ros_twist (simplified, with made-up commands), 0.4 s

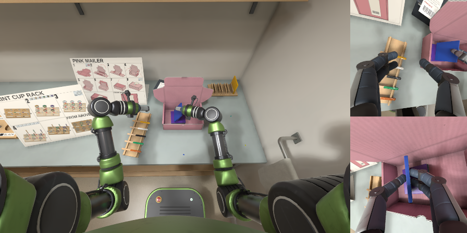R 587 -35 95, 57 35 -75, 0 -91 -42, 5, tips 0 -12 146, 12 10 147, -12 10 146. L 533 182 166, 47 -18 -86, 1 -98 21, 45, tips 0 32 145, 12 -31 146, -12 -30 146. Base. Head 0 58. Camera 102 0 800, 53 0 -85, 0 -100 0

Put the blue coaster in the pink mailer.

right_twist: {linear: {x: 0.002, y: -0.030, z: -0.034}, angular: {x: -0.14, y: 0.15, z: 0.06}}
right_gripper: {position: 0.025}
right_thumb: {thumb_x: 0.000, thumb_y: -0.034, thumb_z: 0.001}
right_index: {index_x: 0.000, index_y: 0.037, index_z: 0.001}
right_middle: {middle_x: 0.000, middle_y: 0.034, middle_z: 0.000}
left_twist: {linear: {x: 0.000, y: 0.000, z: 0.000}, angular: {x: 0.00, y: 0.00, z: 0.00}}
left_gripper: {position: 0.045}
left_thumb: {thumb_x: 0.000, thumb_y: 0.000, thumb_z: 0.000}
left_index: {index_x: 0.000, index_y: 0.000, index_z: 0.000}
left_middle: {middle_x: 0.000, middle_y: 0.000, middle_z: 0.000}
cmd_vel: {linear: {x: 0.000, y: 0.000}, angular: {z: 0.000}}
head: {pan: 0.00, tilt: 0.00}
